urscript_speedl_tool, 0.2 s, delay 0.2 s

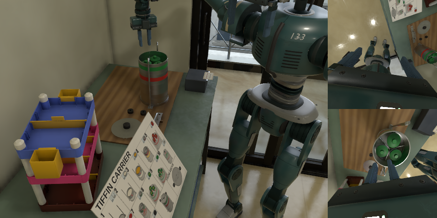R -91 590 1302, 2 100 -7, 95 0 31, 28. L 235 329 835, 0 100 0, -66 0 75, 110. Base. Camera 916, 0 60 80, 100 1 0

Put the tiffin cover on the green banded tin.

speedl(in_tool([0.000, 0.000, 0.000, 0.00, 0.00, 0.00]), a=5) # right
rq_move(190) # right
speedl(in_tool([0.000, 0.000, 0.000, 0.00, 0.00, 0.00]), a=5) # left
rq_move(0) # left
set_base([0.061, 0.055, 0.00])
